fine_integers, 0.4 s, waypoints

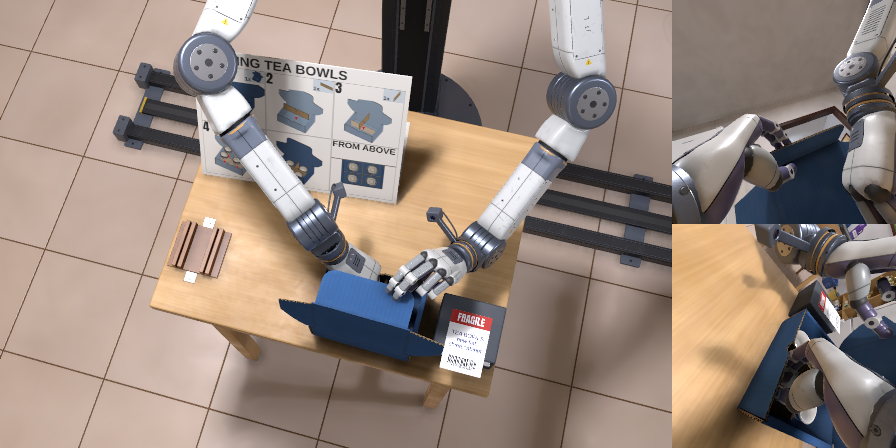R 628 -66 45, 18 -16 -97, 23 97 -12, 10, tips 15 33 124, 23 58 125, 6 59 124, -10 43 57, -22 41 52. L 677 19 196, 74 -67 -7, -1 9 -100, 24, tips 15 -30 124, 24 -69 125, 7 -68 125, -10 -40 60, -22 -40 54. Base. Camera 1000 18 1478, -32 -9 -94, -12 99 -5
62776,-6551,4539,3285,29218,-2058,1037,1467,3293,12388,2312,5806,12498,630,5854,12432,-963,4269,5681,-2197,4097,5206,67745,1867,19567,-7381,17987,-16407,2396,1529,-2970,12402,2427,-6930,12476,679,-6802,12451,-976,-4012,6014,-2178,-3973,5390,0,0,0

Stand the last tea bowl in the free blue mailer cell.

62391,-6621,8919,3286,29216,-2052,1139,1472,3307,12387,2316,5963,12503,629,5949,12480,-960,3941,6415,-2101,3970,5775,64950,4394,19671,-7455,18106,-16346,2399,1543,-2868,12409,2297,-6696,12433,567,-6732,12504,-976,-4022,6321,-2102,-3926,5879,2,9,1
